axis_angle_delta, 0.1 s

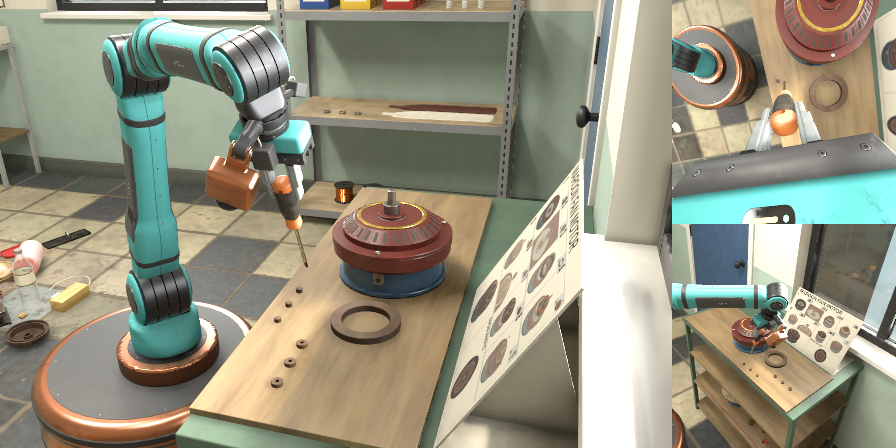R 538 -397 241, 5 36 -93, 99 -11 1, 31. Base. Camera 832 -1323 620, -21 89 -41, 98 21 -4

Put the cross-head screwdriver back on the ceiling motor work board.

position: -1.0 -3.8 -3.9; rotation: 0.99 0.07 -0.14 3.6; gripper: 0.0
base: 0.0 0.0 0.0
